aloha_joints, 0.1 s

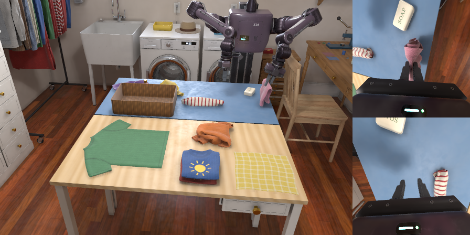R joints 125 34 -127 106 -66 23 67, 479 -174 126, 0 0 -100, 100 0 0, 33. L joints 117 23 -125 84 -53 35 -24, 567 80 133, 0 -27 -96, 1 96 -27, 9. Torso joints 663. Base. Camera 2231 -319 870, -85 -8 -51, -9 100 0
[2.048, 0.400, -2.190, 1.462, -0.917, 0.602, -0.425, 0.09, 2.184, 0.595, -2.225, 1.851, -1.160, 0.400, 1.177, 0.30, 0.663, 0.000, 0.000, 0.000]

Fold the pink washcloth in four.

[2.083, 0.265, -2.200, 1.400, -1.006, 0.625, -0.389, 0.07, 2.184, 0.596, -2.225, 1.851, -1.160, 0.400, 1.177, 0.30, 0.663, 0.000, 0.000, 0.000]
